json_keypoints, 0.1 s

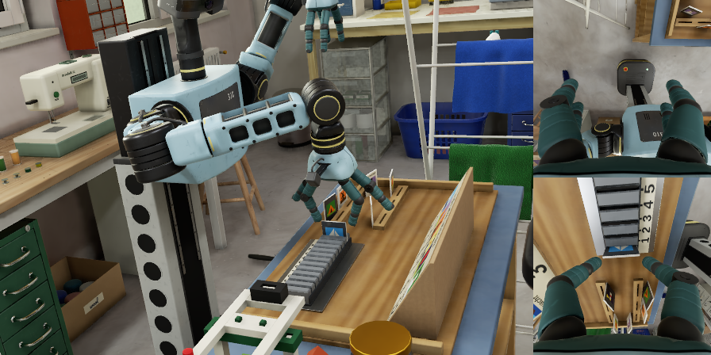R 507 -303 74, 0 13 -99, -100 6 1, 53, tips 19 -34 131, 19 34 132, -19 92 115, -19 -92 115. L 341 162 310, 0 0 -100, 0 -100 0, 112, tips 19 66 131, 19 -66 131, -19 -66 131, -19 66 131. Base. Camera 891 -1329 560, -43 84 -35, 90 41 -12
{"right": {"points": [507.7, -318.5, 192.6, 543.4, -304.8, 73.2, 470.9, -300.7, 74.1], "thumb": [18.6, -34.4, 131.2], "index": [18.6, 34.4, 131.6], "middle": [-18.6, 91.9, 115.0], "ring": [-18.6, -91.9, 115.0]}, "left": {"points": [340.9, 161.4, 429.9, 340.7, 95.7, 309.9, 340.7, 227.4, 309.9], "thumb": [18.6, 66.1, 131.0], "index": [18.6, -66.1, 131.0], "middle": [-18.6, -66.1, 131.0], "ring": [-18.6, 66.1, 131.0]}, "base": [0.0, 0.0, 0.000]}

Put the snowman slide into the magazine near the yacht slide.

{"right": {"points": [507.6, -283.3, 201.8, 545.3, -278.8, 82.4, 476.4, -256.8, 83.4], "thumb": [18.6, -34.9, 131.2], "index": [18.6, 34.0, 131.6], "middle": [-18.6, 91.2, 115.7], "ring": [-18.6, -91.2, 115.7]}, "left": {"points": [340.7, 161.7, 429.9, 340.7, 95.9, 309.9, 340.6, 227.6, 309.9]}, "base": [-0.1, 0.2, 0.000]}
